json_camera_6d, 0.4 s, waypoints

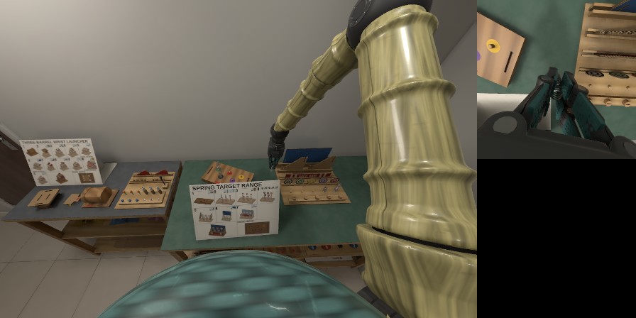R 197 28 917, 1 70 71, 98 13 -14, 10. Base. Camera 1665, 0 -70 -71
{"arm": {"position": [0.197, 0.028, 0.917], "rotation": [0.188, -0.698, 0.691, 0.982, 0.127, -0.139], "gripper": 0.010}, "base": [0.000, 0.000, 0.000]}

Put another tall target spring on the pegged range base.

{"arm": {"position": [0.048, -0.001, 0.938], "rotation": [0.284, -0.681, 0.675, 0.959, 0.201, -0.201], "gripper": 0.000}, "base": [0.000, 0.000, 0.001]}
